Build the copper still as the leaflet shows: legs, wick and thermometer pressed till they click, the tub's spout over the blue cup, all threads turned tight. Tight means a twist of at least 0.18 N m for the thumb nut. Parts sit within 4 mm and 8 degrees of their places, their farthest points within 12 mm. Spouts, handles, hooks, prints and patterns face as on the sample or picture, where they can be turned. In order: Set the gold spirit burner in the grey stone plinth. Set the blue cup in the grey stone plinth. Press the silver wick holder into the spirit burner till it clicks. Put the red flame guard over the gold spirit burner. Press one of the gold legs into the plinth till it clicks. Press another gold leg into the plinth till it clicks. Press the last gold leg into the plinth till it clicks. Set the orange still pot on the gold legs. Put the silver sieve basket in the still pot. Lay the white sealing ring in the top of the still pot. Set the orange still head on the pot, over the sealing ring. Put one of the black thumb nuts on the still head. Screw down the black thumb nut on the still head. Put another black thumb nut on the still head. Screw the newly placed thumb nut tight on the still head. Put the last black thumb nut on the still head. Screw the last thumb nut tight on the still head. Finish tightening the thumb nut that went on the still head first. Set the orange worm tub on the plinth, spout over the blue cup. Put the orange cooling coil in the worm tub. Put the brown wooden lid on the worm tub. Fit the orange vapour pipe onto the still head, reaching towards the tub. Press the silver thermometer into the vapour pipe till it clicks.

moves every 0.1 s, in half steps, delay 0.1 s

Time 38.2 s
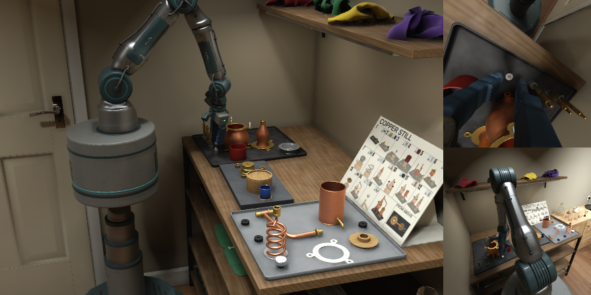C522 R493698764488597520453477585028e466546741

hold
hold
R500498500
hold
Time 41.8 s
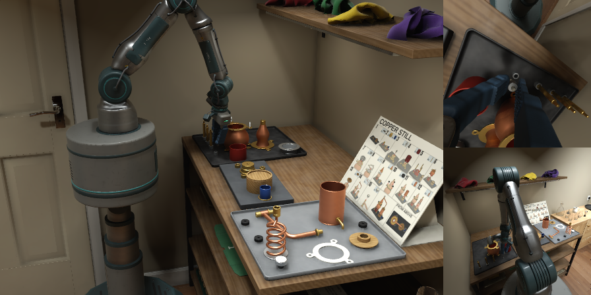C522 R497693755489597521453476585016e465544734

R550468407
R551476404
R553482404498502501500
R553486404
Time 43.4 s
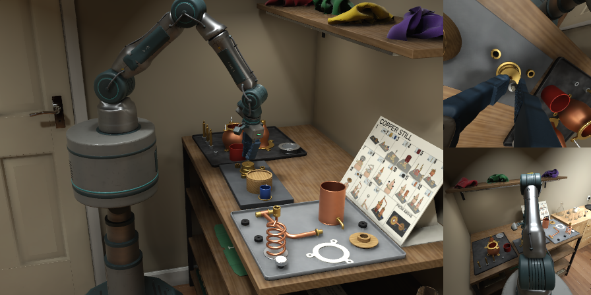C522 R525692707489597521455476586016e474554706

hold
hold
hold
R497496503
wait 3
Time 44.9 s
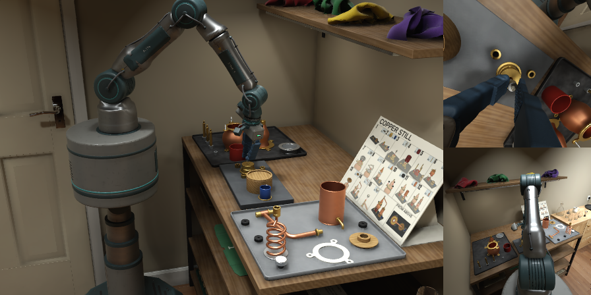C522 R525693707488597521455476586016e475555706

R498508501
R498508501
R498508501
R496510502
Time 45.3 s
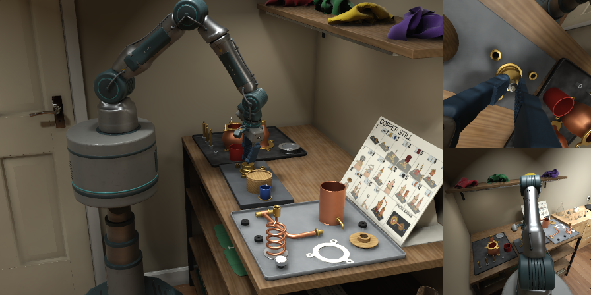C522 R525695707489597521455477586016e476556706

R498498501
hold
hold
hold
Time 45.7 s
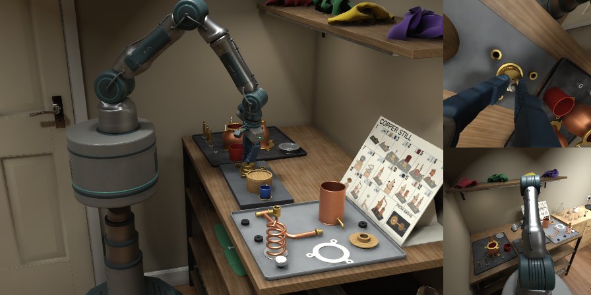C522 R525695707489597521455476586016e476556706

hold
hold
R496498502
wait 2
R497498503
R495496504
R495498504
R496502502
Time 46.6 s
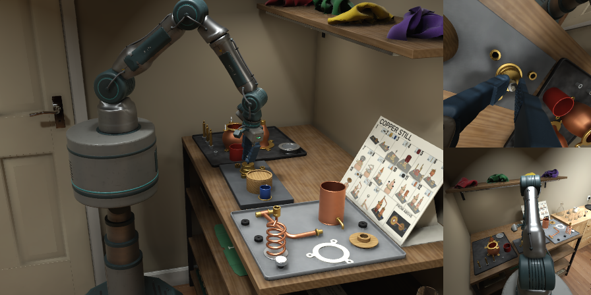C522 R524695707488597521455476586016e476555706

R498508501
R498498501
hold
hold
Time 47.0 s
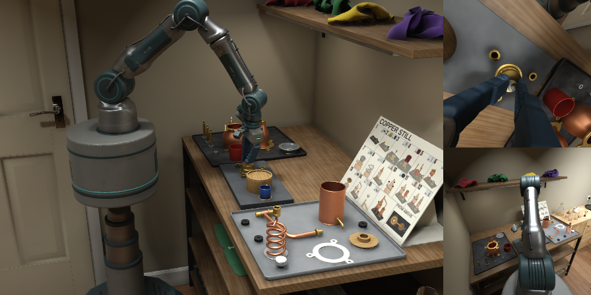C522 R525695707488597521455476586016e476556706

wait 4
R496496502
R496494502
R496498502
R498504501
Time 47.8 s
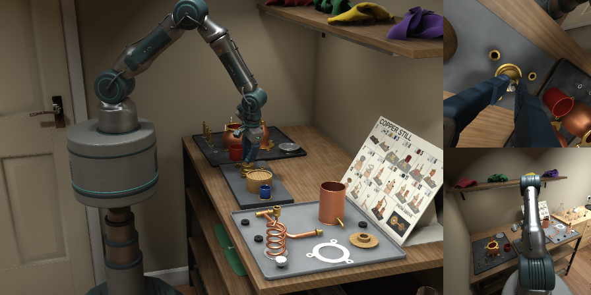C522 R524695707489597521455476586016e476555706

R498508501
R496496502
hold
hold
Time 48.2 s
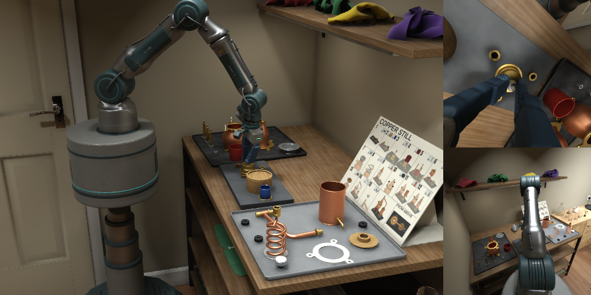C522 R524696707489597521455476586016e476556706

R498498501
hold
hold
hold
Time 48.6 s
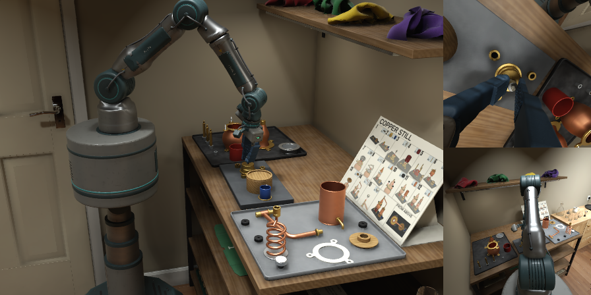C522 R524695707488597521455476586016e476555706

R500496500
R501496502
R501502502
R499506503
R498498501
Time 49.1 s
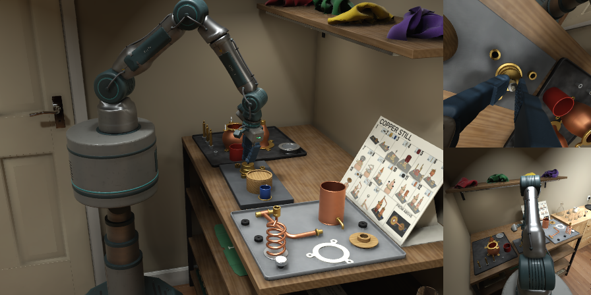C522 R525695707488597521455476586016e477556706

hold
hold
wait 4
R496496502
R496494500
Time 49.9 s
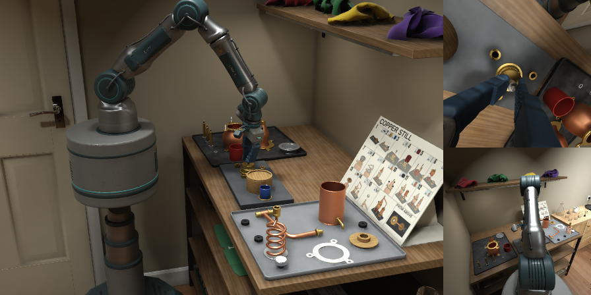C522 R525695707488597521455476586016e476556706

R495496498
R496502500
R498508501
R498498501
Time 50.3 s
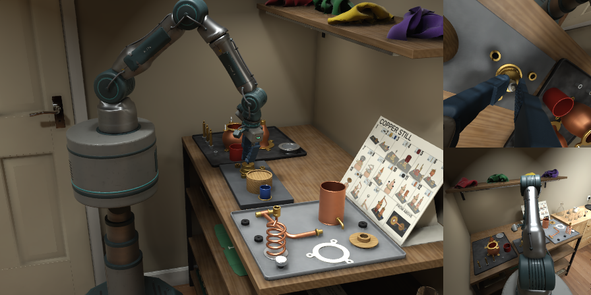C522 R524695707489597521455477586016e476556706

hold
hold
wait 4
R499496503
hold
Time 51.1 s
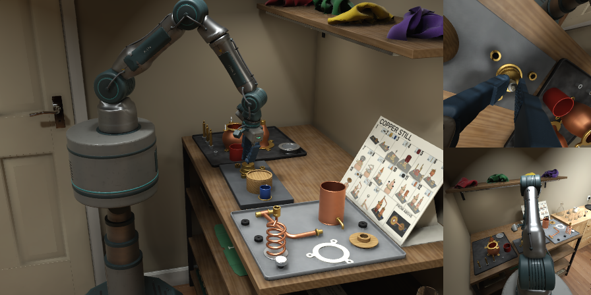C522 R524695707489597521455476586016e476555706

R499500503
R499506503
R498498501
hold
hold
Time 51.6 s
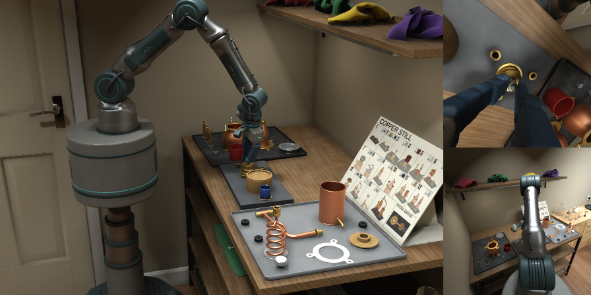C522 R525695707489597521455477586016e476556706

hold
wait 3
R497496503
R496494506
R496496506
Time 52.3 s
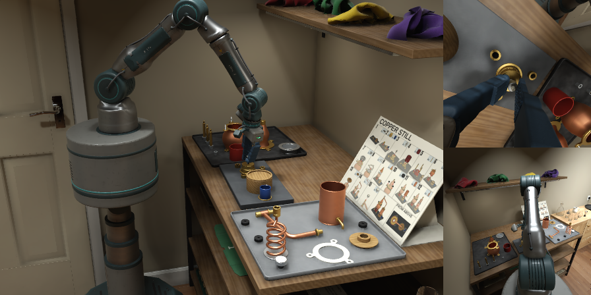C522 R525695707488597521455476586016e476555706

R497502503
R498508501
R498498501
hold
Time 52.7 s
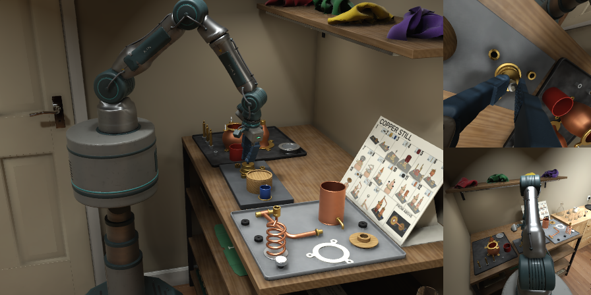C522 R524695707489597521455476586016e476555706

hold
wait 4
R496496500
R495494498
R497496497
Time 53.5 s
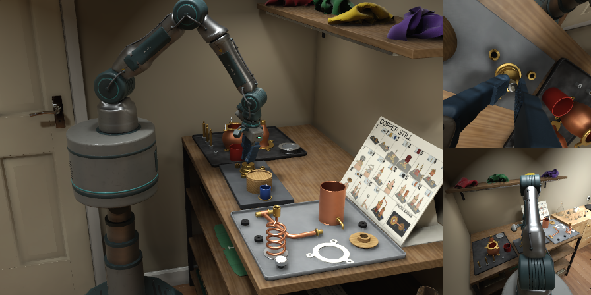C522 R524695707489597521455476586016e476555706

R497504499
R498510501
R498498501
hold
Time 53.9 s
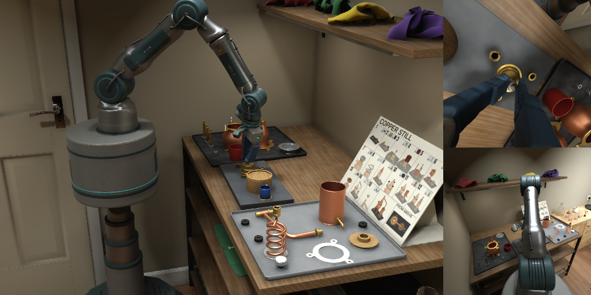C522 R524695707489597521455476586016e476555706

hold
hold
hold
hold
R496498502
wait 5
R497498503
hold
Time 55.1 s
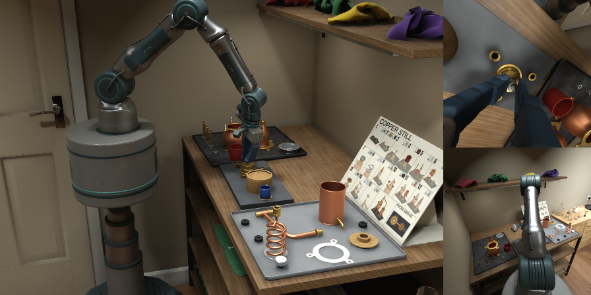C522 R524695707489597521455476586016e476555706

hold
hold
R498498501499500498500
R501496502
R503496503500500496500
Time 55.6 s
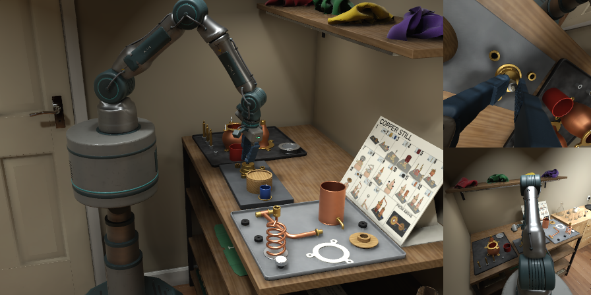C522 R524695707489597520455477586016e476555706

R503502503
R501506502
R498510501
R498510501
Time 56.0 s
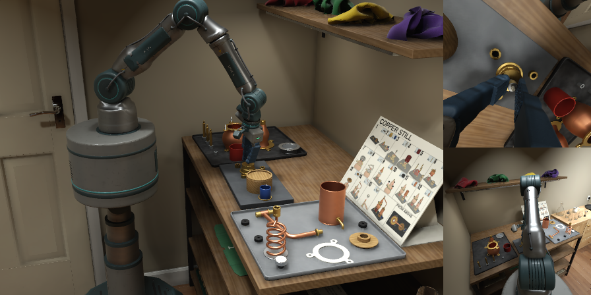C522 R525696707491597521455477586016e476555706

R498512501
R498494501
hold
hold
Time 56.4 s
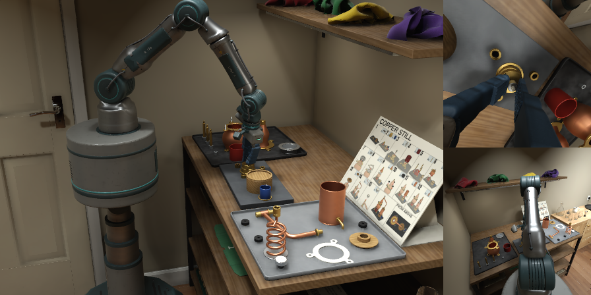C522 R525696707491597521455477586016e476556706

hold
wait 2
R498500501
R499502503
R499506503
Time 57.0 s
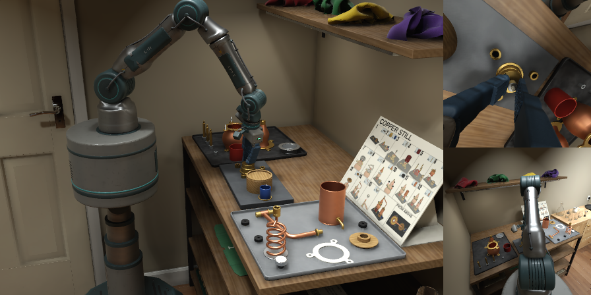C522 R525697707491597521455477586016e477556706

R496506502
R498506501
R498510501
hold
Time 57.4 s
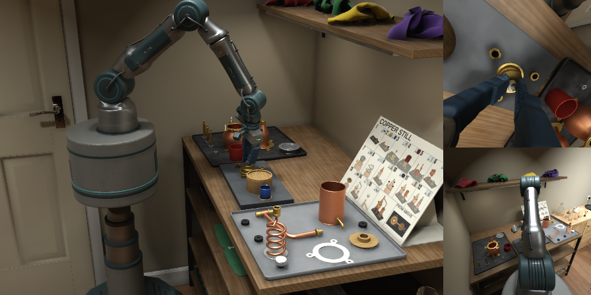C522 R525697707491597521455477586016e477557706

hold
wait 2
R498498501
R496494502500500500510
R496494502500500500507
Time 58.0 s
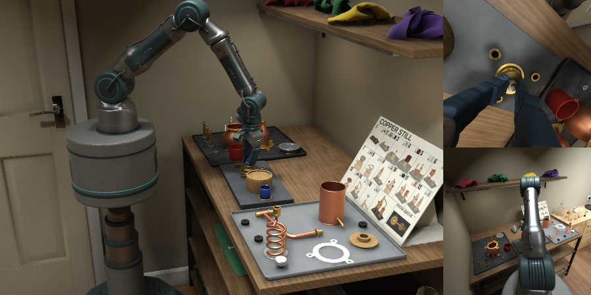C522 R525698707490597521455477586016e477557706

hold
hold
R499498503
hold
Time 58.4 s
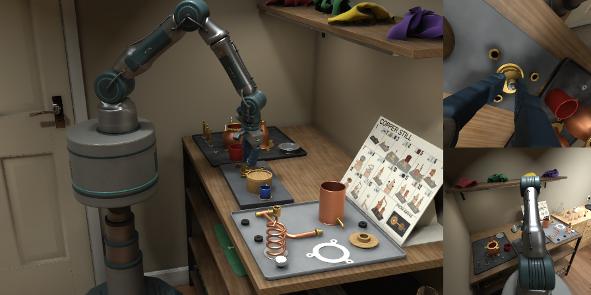C522 R525698707490597521455477586023e477557706

hold
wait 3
R495492504
R494482505
R495470504
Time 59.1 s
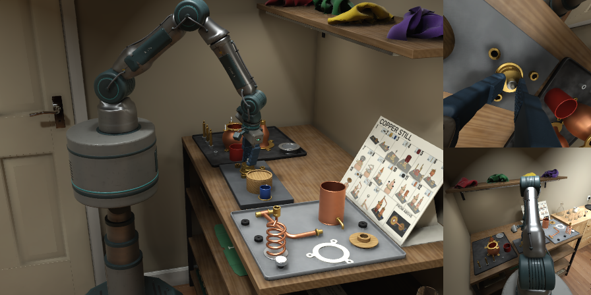C522 R525696708490597521455477586023e476556706

R496460506
R497450517498504501500
R492448535496508500540
R490456564491516500540
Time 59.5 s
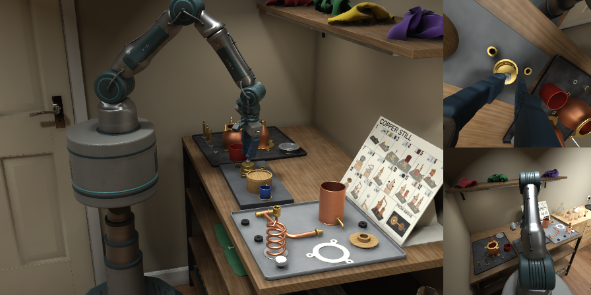C522 R524687711491598519457479588023e471549710

R486470590487526501540
R484482606485532500540
R482490611486534498525
R481496614486534498500
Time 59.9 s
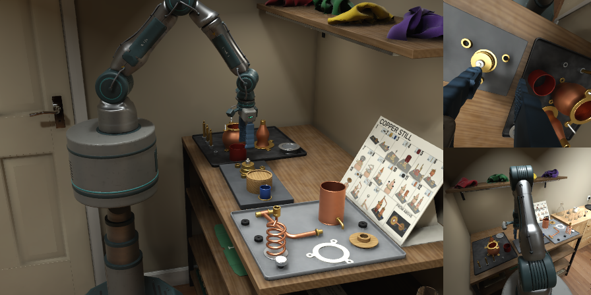C522 R522683728494599512474487596069e467545720

R482502611486534498500
R484512604488532497500
R487520592491526495500
R489532567494518496500
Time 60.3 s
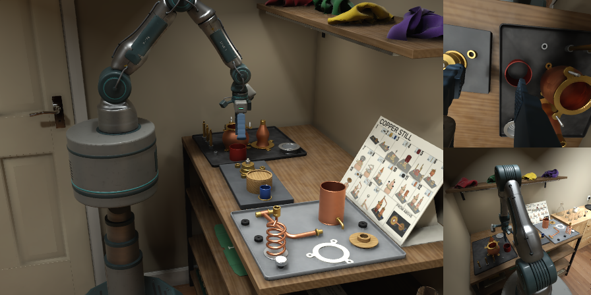C522 R518686752498600501498499600086e465544738

R492538541
R495536518500504500500
R498524505
R499510498
